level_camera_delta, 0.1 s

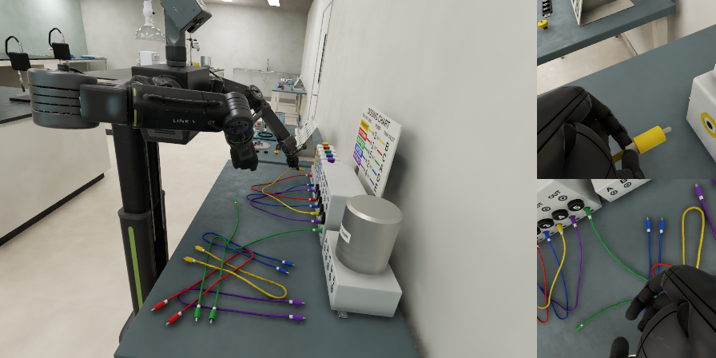R -40 261 732, -19 32 93, 41 88 -22, 10, tips 14 23 90, 15 56 92, 5 37 63, -8 34 55, -18 33 50. L 220 589 1451, 39 90 -20, -2 -21 -98, 0, tips 15 -31 90, 16 -44 92, 5 -37 53, -9 -36 47, -18 -35 43. Base. Camera 628, 4 41 91, 100 -9 0

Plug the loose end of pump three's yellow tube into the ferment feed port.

R500500500500500500501t500500500i499500500m500500500r500500500l500500500 L509502497500506499500t502488493i502511493m500500500r500500500l501501501
